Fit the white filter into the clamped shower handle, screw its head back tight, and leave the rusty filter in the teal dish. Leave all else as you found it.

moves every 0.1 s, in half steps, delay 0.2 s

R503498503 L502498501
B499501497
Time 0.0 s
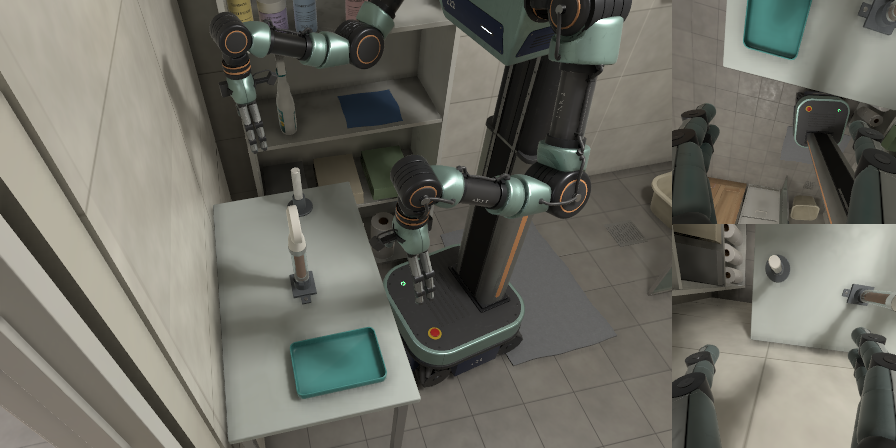C548 R446684490500600500539500408126t500425646i512574647m488574647e512652526 L532705400500600500461500592126t500575645i512426647m488426647e603673422

R501498502 B496504491
B492508481
B488512471
B485516462
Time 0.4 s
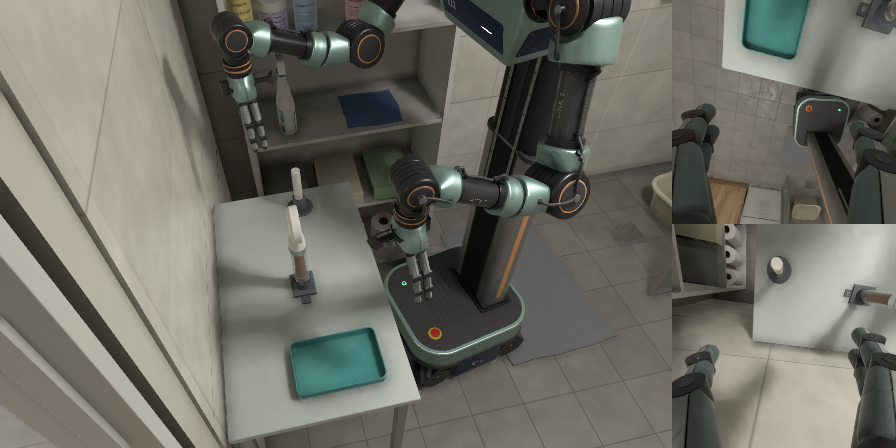C548 R446684492500600500538500407126t500425646i512574647m488574647e513652526 L530705400500600500462500593126t500575645i512426647m488426647e603673422

B482521454
L502498501 B478525445
B476528438
B474530432
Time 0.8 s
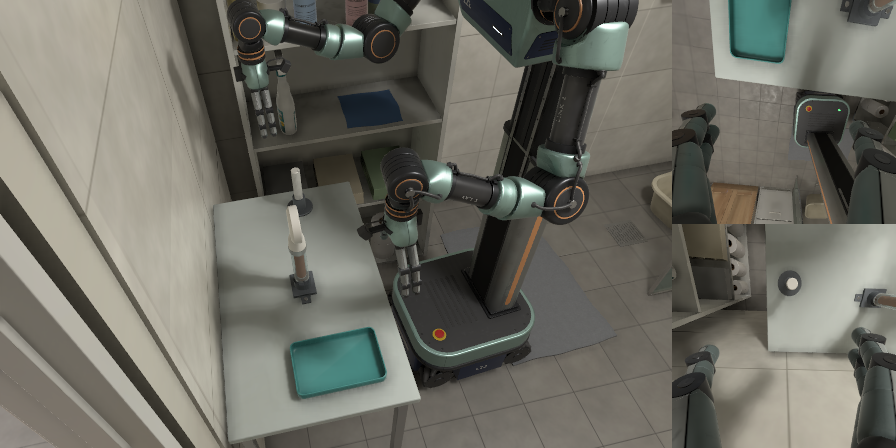C548 R453684506500600500527500404126t500425646i512574647m488574647e522652531 L527705405500600500473500596126t500575645i512426647m488426647e601673418

B472533425
B470535420
B469536419
B468537416
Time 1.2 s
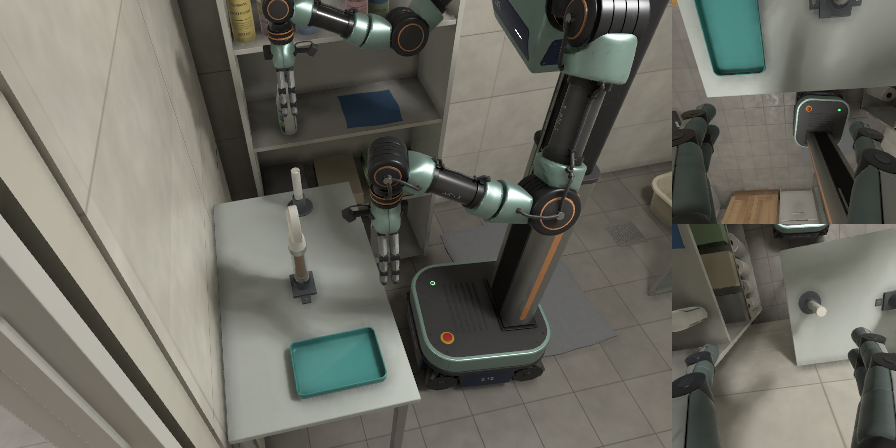C548 R469684527500600500507500400126t500425646i512574647m488574647e541652538 L520705414500600500493500600126t500575645i512426647m488426647e596673412

B468538415
B468538416
B468538416
B469537417
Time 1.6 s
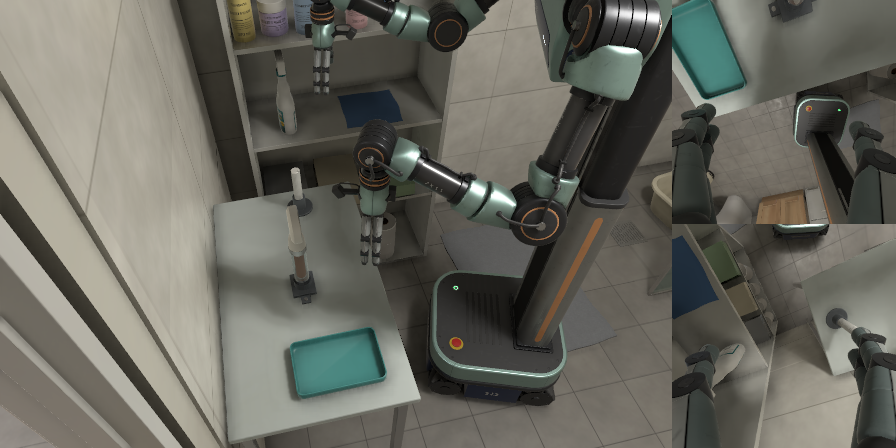C548 R494684548500600500482500402126t500425646i512574647m488574647e565652542 L516705426500600500518500598126t500575645i512426647m488426647e589673406

B471534422
B473531428
B474530433
B477526440
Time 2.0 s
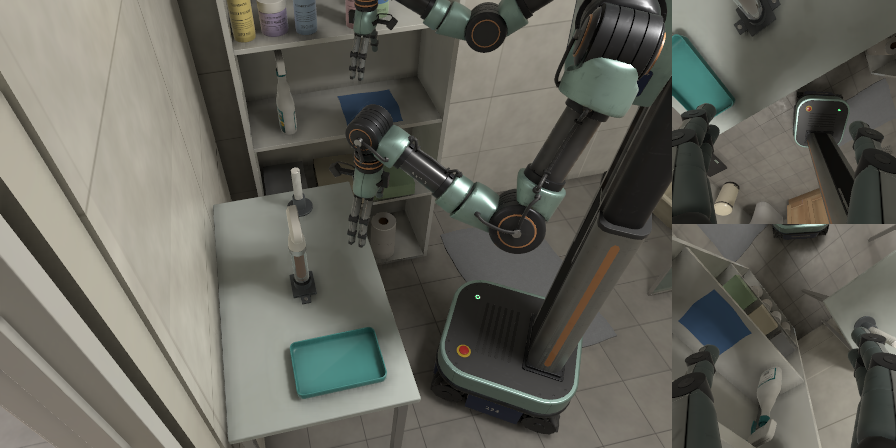C548 R521684562500600500460500408126t500425646i512574647m488574647e589652539 L514705438500600500540500592126t500575645i512426647m488426647e580673402

B480523448
B483519456
B486515465
B489511474
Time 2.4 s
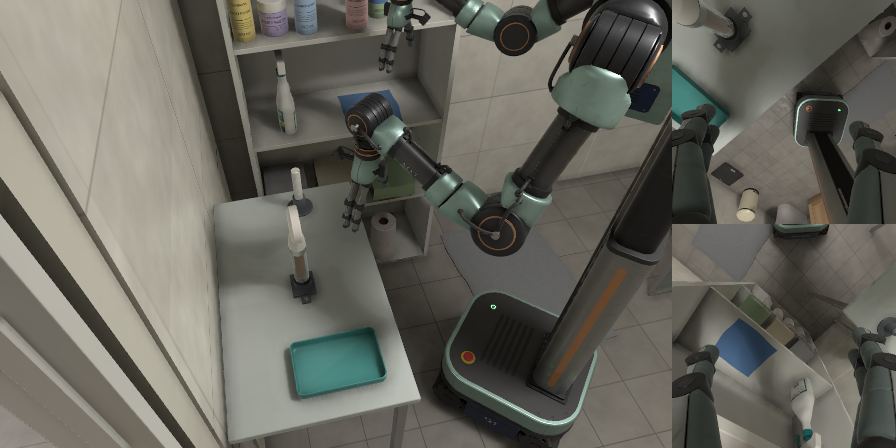C548 R542684568500600500445500416126t500425646i512574647m488574647e607652534 L514705446500600500555500584126t500575645i512426647m488426647e573673400

B493507483
hold
hold
hold
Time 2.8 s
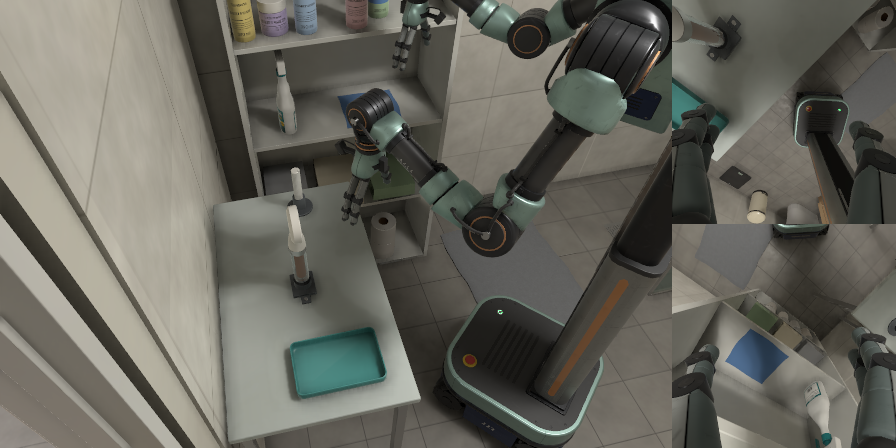C548 R551684569500600500440500420126t500425646i512574647m488574647e614652530 L515705450500600500560500580126t500575645i512426647m488426647e570673399

hold
hold
hold
L487488491500510506500t500496500i500504500m500504500
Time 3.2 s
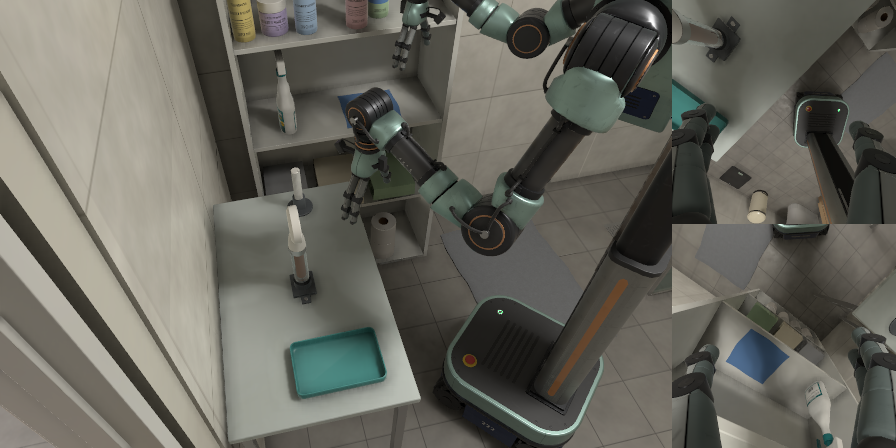C548 R551684570500600500440500420126t500425646i512574647m488574647e615652530 L515705451500600500560500580126t500575645i512426647m488426647e570673399

L468478482499522511500t500488500i500512500m500512500
L445464474498536515500t500488500i500512500m500512500
L428456466497546519500t500490500i500511500m500511500
L417450463495550520500t500493500i500511500m500511500
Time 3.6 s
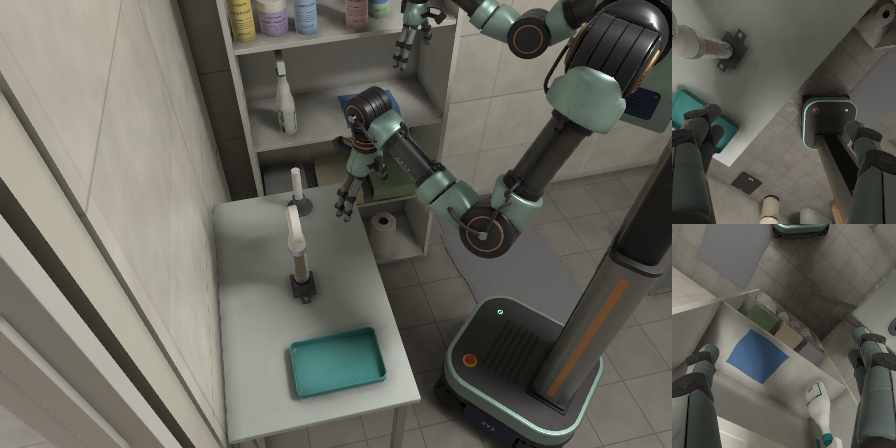C548 R551684570500600500440500420126t500425646i512574647m488574647e615652530 L510702448495600500568503573117t500568646i512434647m488434647e568672397

L412450460494550516500t500494500i500511500m500511500
L409456463495544512500t500494500i500511500m500511500
L409466465494540508500t500494500i500511500m500511500
L422484472497532503500t500493500i500511500m500511500
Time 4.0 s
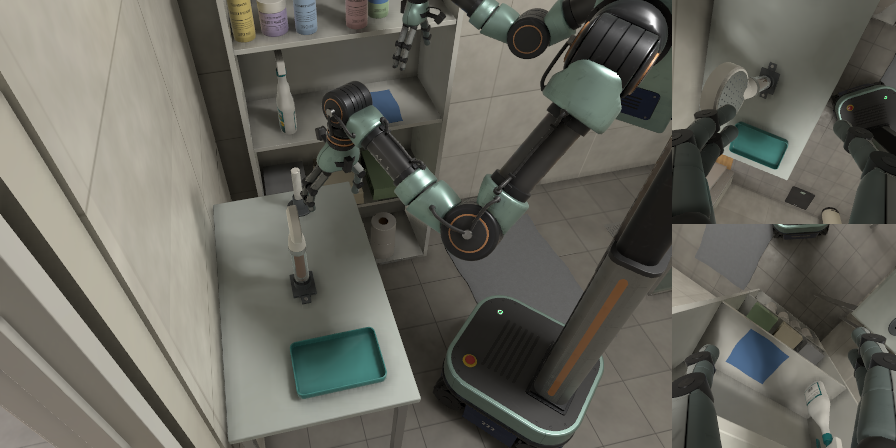C548 R551684570500600500440500420126t500425646i512574647m488574647e615652530 L492692440483599500588515545094t500558646i512447647m488447647e557664389

L433498477499524498500t500492500i500511500m500511500
L453504482503516495500t500491500i500505500m500505500
L472506487503512497500t500491500i500505500m500505500
L490502494502506499500t500491500
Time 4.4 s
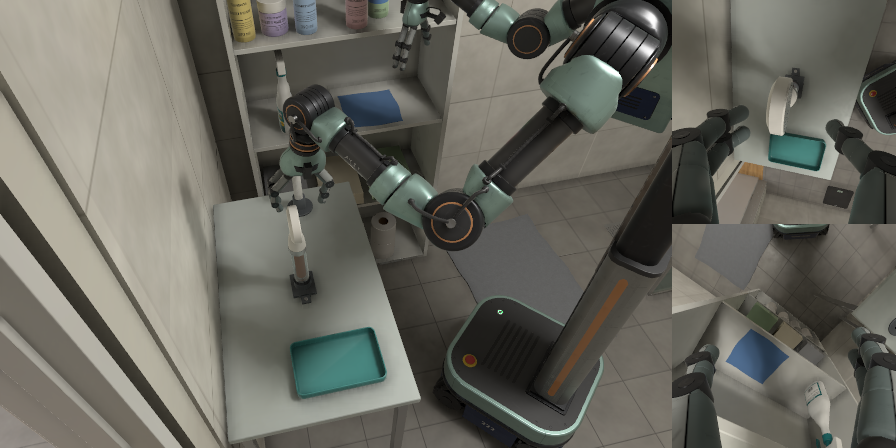C548 R551684570500600500440500420126t500425646i512574647m488574647e615652530 L476690435483599502596515525074t500550646i512459647m488459647e548656388

L499498498t500501500i500501500m500501500
Lt500496499i500507499m500507499
Li500501500m500501500
Lt500492499i500505499m500505499
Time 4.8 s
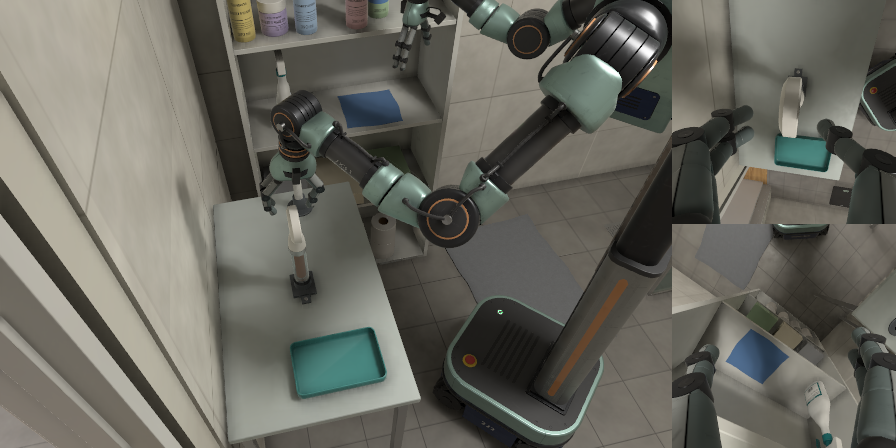C548 R551684569500600500440500420126t500425646i512574647m488574647e615652530 L473691433485599504597514521064t500543646i512462647m488462647e546654389

Lt500483497i500511498m500511498
Lt500499500i500498500m500498500
L506496500
hold
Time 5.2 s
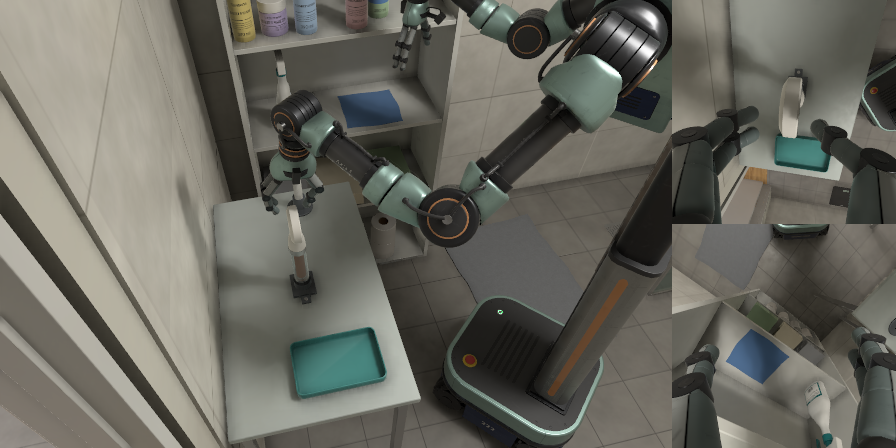C548 R551684570500600500440500420126t500425646i512574647m488574647e615652530 L473691433485599504597514521045t500532644i512470646m488470646e546655389

hold
hold
hold
L500522500497500490500t500492500i500505500m500505500
L498546501495502481500t500490500
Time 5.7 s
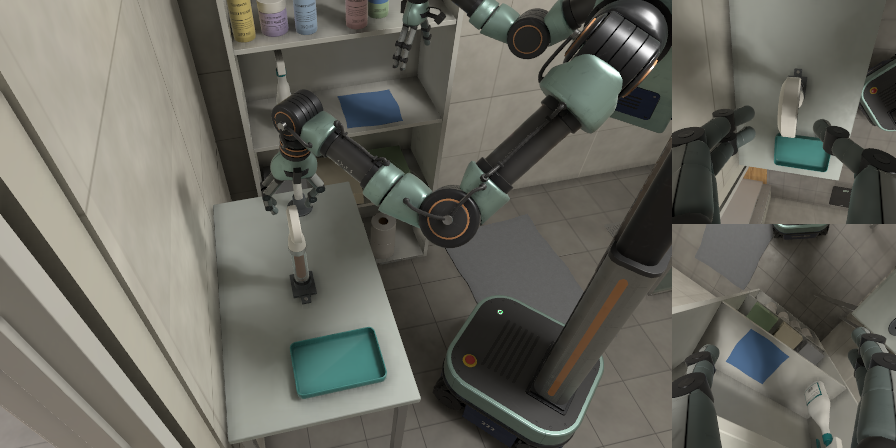C548 R551684570500600500440500420126t500425646i512574647m488574647e615652530 L473691434485599504597514522058t500538645i512463646m488463646e546655389

L499558504494502479500t500495500i500505500m500505500
L499556504493502483500t500493500i500508500m500508500
L502550501495500489500t500489500i500512500m500512500
L504536499t500489500i500512500m500512500
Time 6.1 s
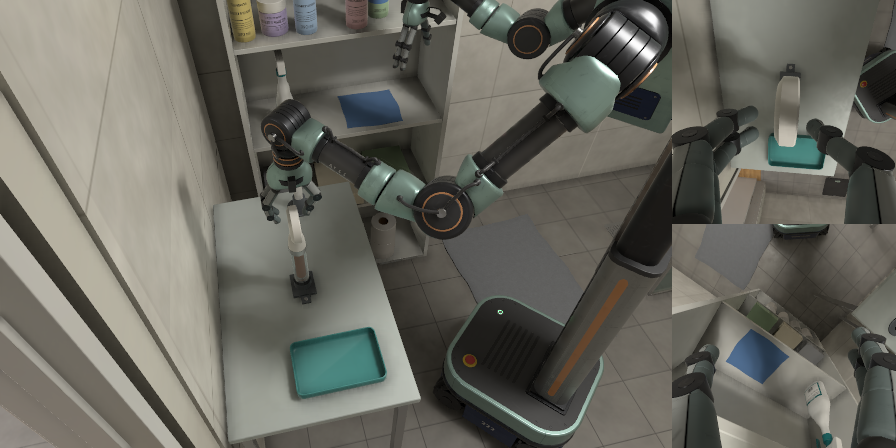C548 R551684569500600500440500420126t500425646i512574647m488574647e615652530 L473699434495600502598504520046t500530645i512467647m488467647e545656396

L505518496t500490500i500512500m500512500
Lt500494499i500505499m500505499
L502498499t500487495i500508497m500508497
Lt500480490i500514494m500514494
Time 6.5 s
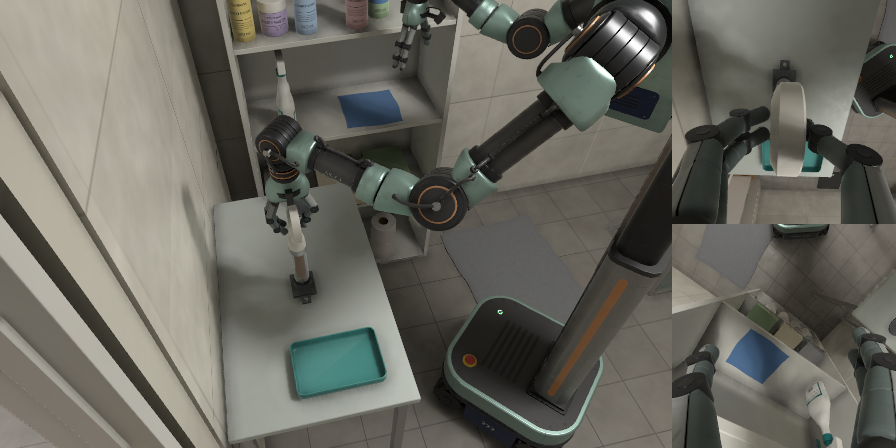C548 R551684570500600500440500420126t500425646i512574647m488574647e615652530 L473708434501600499598499520024t500521645i512480647m488480647e545657401

Lt500478489i500515493m500515493
Lt500476489i500517494m500517494
Li500517494m500517494
hold
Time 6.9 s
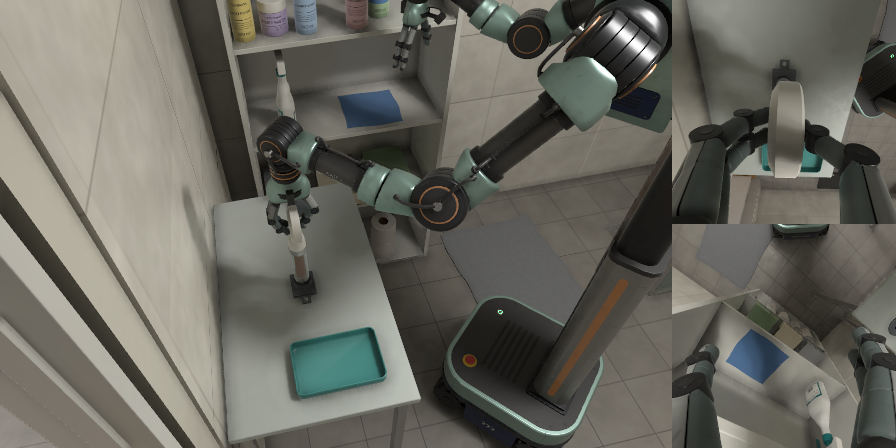C548 R551684570500600500440500420126t500425646i512574647m488574647e615652530 L473708434501600499598500520018t500518644i512483646m488483646e545657401

hold
L500496500501482502500
L502496499501464502500
L502496499500448500500
L502496499500434500500
L502496499500424500500
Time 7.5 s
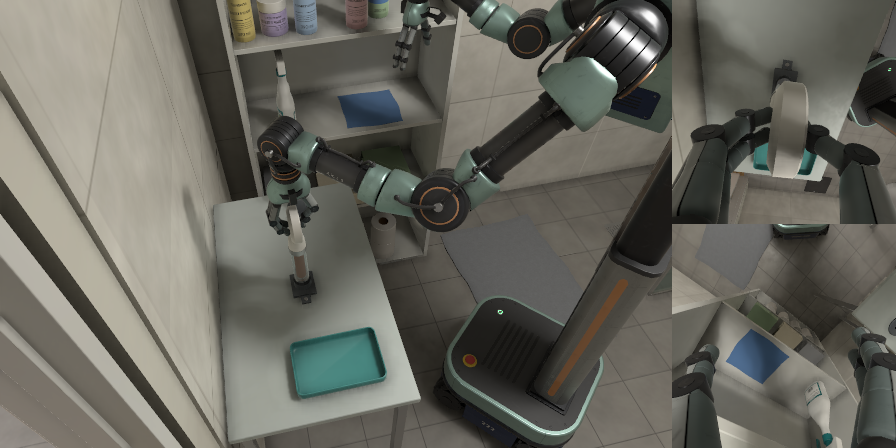C548 R551684570500600500440500420126t500425646i512574647m488574647e615652530 L473708434500600500595500531018t500518645i512484646m488482646e545657400

L501496498501416502500
L501496498501420502500
L501496498500430500500t500482492i500512495m500513495
L501494498500456500500t500494498i500504499m500504499
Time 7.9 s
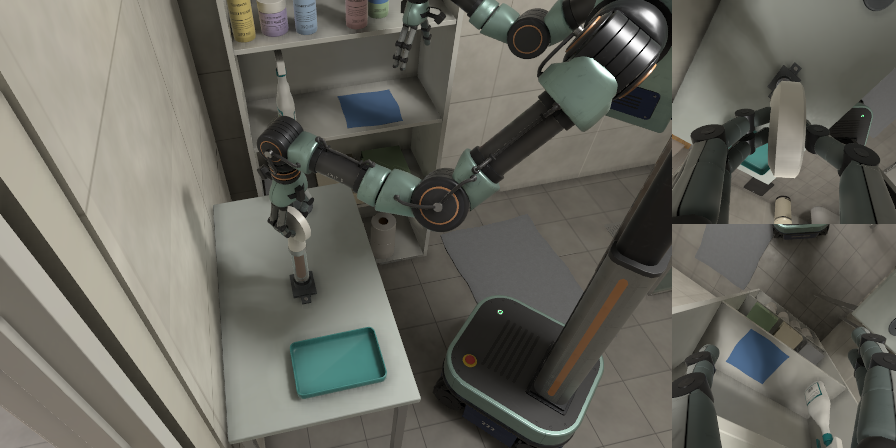C548 R551684570500600500440500420126t500425646i512574647m488574647e615652530 L473708434500600500562500578018t500518645i512483646m488483646e545657400

L501492498t500501500i500499500m500499500
L501490498t500502500i500498500m500498500
L499490498t500502500i500497500m500496500
L485492498501508502500t500503499i500495500m500495500
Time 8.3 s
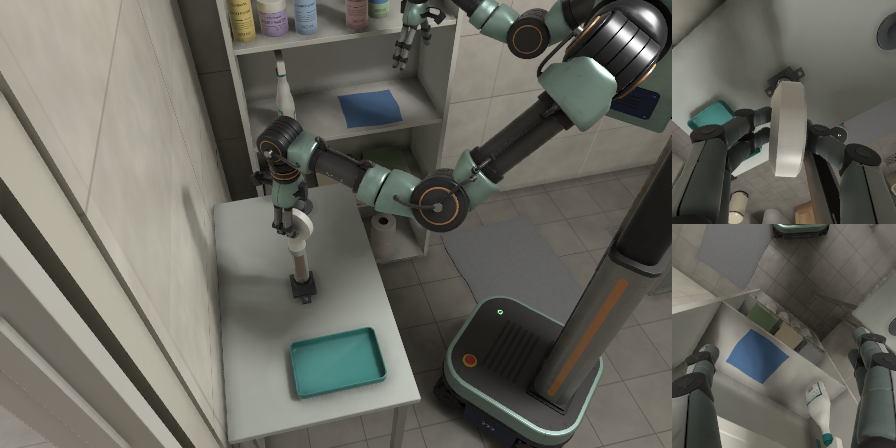C548 R551684570500600500440500420126t500425646i512574647m488574647e615652530 L473707433501600500540500592022t500521645i512482646m488482646e545657400

L467494494499518504500t500512499i500487500m500488500
L449494487500528506500t500522499i500479500m500480500
L440496477498534509500t500530498i500474500m500474500
L438494461497536511500t500533496i500475500m500475500
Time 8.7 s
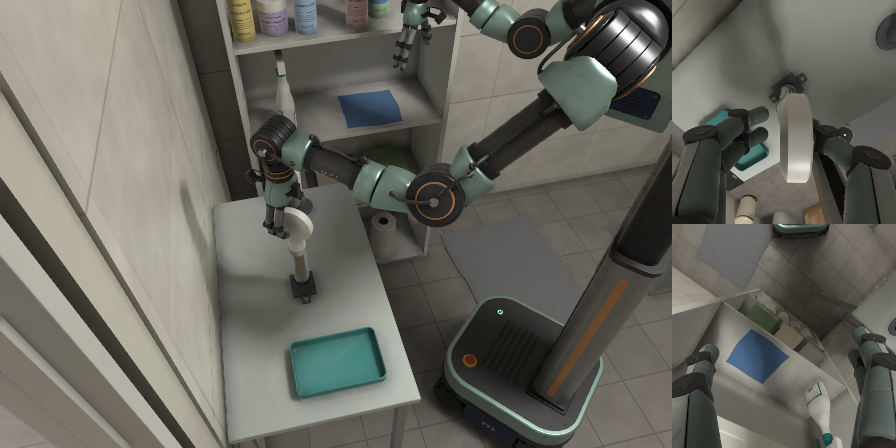C548 R551684570500600500440500420126t500425646i512574647m488574647e615652530 L468706433499600500547501588040t500531645i512475646m488474646e543655402

L451492451495536512500t500525496i500483500
L476488444491536511500t500515497
L505490449489536507500t500505500
L535494461492538500500t500499501
